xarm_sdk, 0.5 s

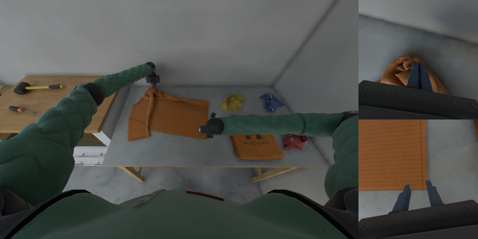R 542 -175 870, 38 0 -93, 0 -100 -1, 36. L 1045 223 848, 17 0 -99, 0 -100 0, 3. Base. Head 0 53. Camera 140 -2 1554, 60 0 -80, 0 -100 0
right.set_servo_cartesian([542.1, -175.2, 870.5, -179.6, -22.1, -0.4])
right.set_gripper_position(278)
left.set_servo_cartesian([1044.8, 223.4, 848.3, -180.0, -9.8, -0.1])
left.set_gripper_position(25)
base.move(0.0, 0.0, 0.0)
head.move(0.0, 52.7)

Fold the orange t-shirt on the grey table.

right.set_servo_cartesian([542.1, -175.3, 870.4, -179.6, -22.0, -0.4])
left.set_servo_cartesian([1045.0, 223.2, 849.4, -180.0, -9.8, -0.1])
left.set_gripper_position(110)
base.move(-0.1, 0.0, 0.0)
head.move(-0.1, 52.6)
